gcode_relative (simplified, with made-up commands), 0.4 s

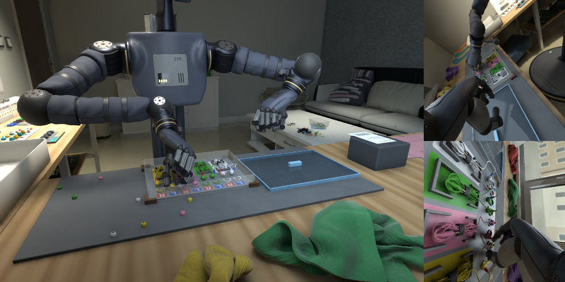R 522 -72 28, 46 -41 -79, 67 74 0, 11, tips 15 29 124, 15 65 126, 6 44 74, -10 40 66, -22 39 60. L 441 239 105, 0 0 -100, -2 100 0, 11, tips 17 -28 107, 17 -65 108, 7 -44 74, -10 -40 66, -21 -39 59. Base. Camera 1110 -147 324, -91 28 -30, 29 96 -2

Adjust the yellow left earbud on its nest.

T1 G91 G1 X0.0 Y0.0 Z0.0 A0.0 B0.0 C0.0 S3.5
T1 M100 (thumb) -0.1 3.6 0.0
T1 M100 (index) 1.3 -6.6 0.0
T2 G91 G1 X0.0 Y0.0 Z0.0 A0.0 B0.0 C0.0 S10.7
